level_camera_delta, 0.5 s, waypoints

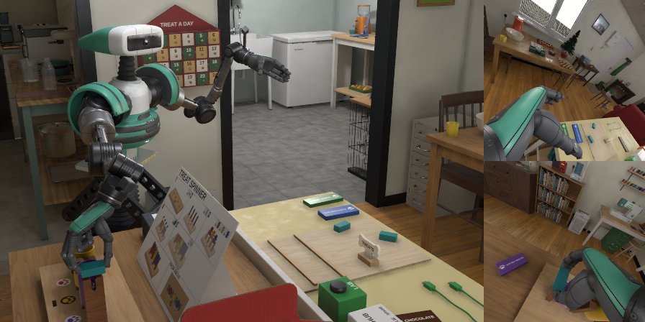R -334 600 1071, 11 96 -25, -92 1 -40, 45, tips 16 17 124, 23 77 126, 7 77 125, -10 43 56, -22 42 51. L 117 369 2103, 29 38 -88, -93 -12 -36, 96, tips 15 12 123, 21 -106 124, 4 -106 125, -13 -107 122, -28 -104 102. Base. Camera 1592, 0 32 95, 100 1 0

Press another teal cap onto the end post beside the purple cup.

R499509500500498499485t503534490i499482496m499484495r500500500l500500500 L499499500500500500500 B500500499
